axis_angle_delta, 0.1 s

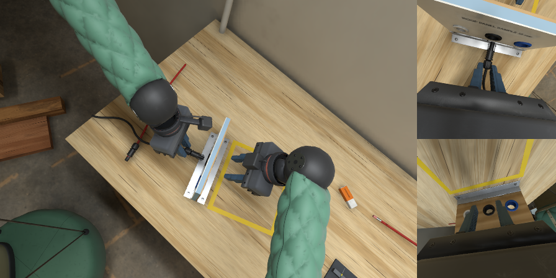R 785 113 83, -43 32 -85, -59 -81 0, 40. L 677 192 68, 27 -20 -94, -59 -81 1, 17. Camera 605 -6 717, 20 30 -93, 96 -24 13

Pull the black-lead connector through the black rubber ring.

right position: -0.7 0.5 -0.6; rotation: 0.01 0.05 1.00 0.5; gripper: 3.5
left position: 1.0 -0.7 -0.1; rotation: 0.18 0.21 0.96 0.1; gripper: 0.0
